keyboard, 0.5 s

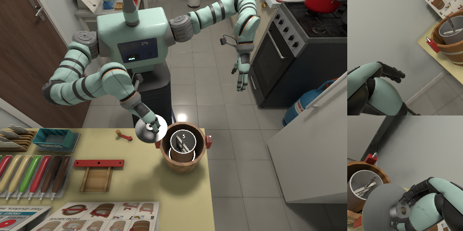R -88 510 281, -1 100 1, 75 1 -66, 24, tips 13 21 104, 18 58 105, 4 58 105. L 259 513 501, 0 100 -1, -8 1 100, 81, tips 13 10 103, 18 -89 104, 3 -90 105. Base. Camera 1608, -1 84 54, 100 2 0

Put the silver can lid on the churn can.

R> d25 f38 s3 x15
